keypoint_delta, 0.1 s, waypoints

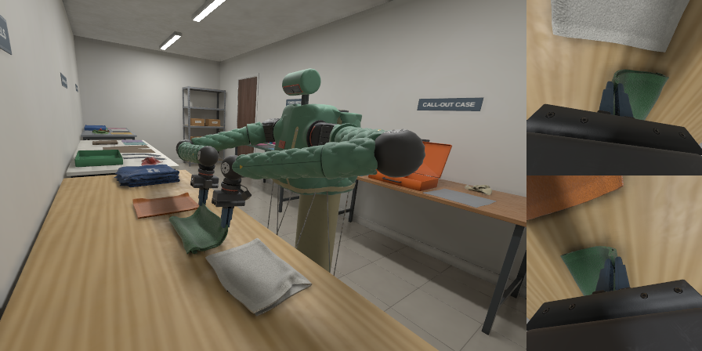R -248 388 1026, -11 99 -7, 83 13 54, 5. L -115 388 824, -10 99 -7, -83 -12 -55, 5. Base. Camera 1264, 1 24 97, 100 -6 0

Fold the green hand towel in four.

R468451479505500503497499498 L467452479505500503498499498 B500500500
